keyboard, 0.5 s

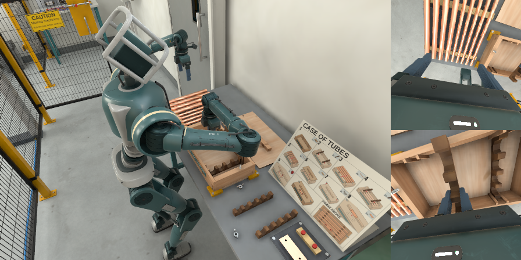R 16 810 884, 0 100 0, 40 0 -91, 20. L -114 642 1225, -1 100 3, 41 3 -91, 110. Base. Camera 941, -5 66 75, 100 8 0

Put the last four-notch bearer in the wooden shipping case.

R> a34 f13 w66 q1 x10
